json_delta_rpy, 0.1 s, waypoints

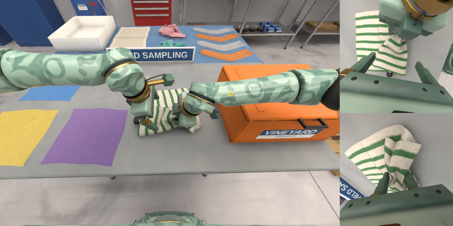R 479 -32 42, 37 24 -90, -93 0 -38, 40. L 452 50 110, 24 -25 -94, -97 -1 -24, 110. Base. Head 0 52. Camera 160 0 470, 62 0 -78, 0 -100 0

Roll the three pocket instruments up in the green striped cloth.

{"right": {"position": {"x": 0.0, "y": -2.0, "z": 4.0}, "rotation": {"roll": -0.1, "pitch": 0.0, "yaw": -0.3}}, "left": {"position": {"x": 0.0, "y": 8.0, "z": 2.0}, "rotation": {"roll": 0.1, "pitch": 0.3, "yaw": -0.1}}, "base": {"forward": 0.3, "left": 0.0, "turn_left": 0.0}, "head": {"pan": 0.5, "tilt": 0.0}}
